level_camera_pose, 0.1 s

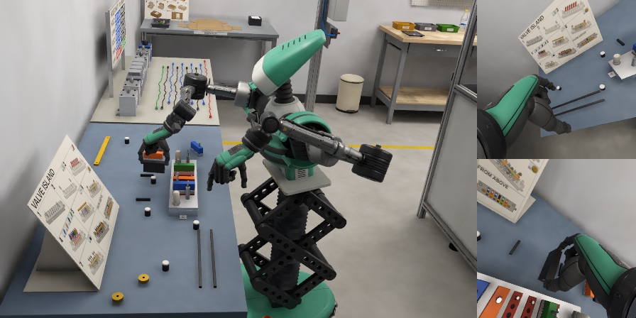R -251 791 1568, 0 100 -2, -100 0 -1, 49, tips 15 3 124, 15 88 124, 6 45 62, -10 43 56, -22 42 51. L 12 675 1215, 0 100 0, 96 0 27, 59, tips 15 3 125, 15 -97 125, 6 -44 74, -10 -40 66, -21 -39 59. Base. Camera 897, 3 44 90, 100 -7 0
R437698642500600498400500499049t500500500i500500500m500500500r500500500l500500500 L503669554500600500596500527059t500500500i500500500m500500500r500500500l500500500 B500500500

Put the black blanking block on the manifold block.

R452697643500600499400500495034t500519500i501483499 Li500500501r500500499
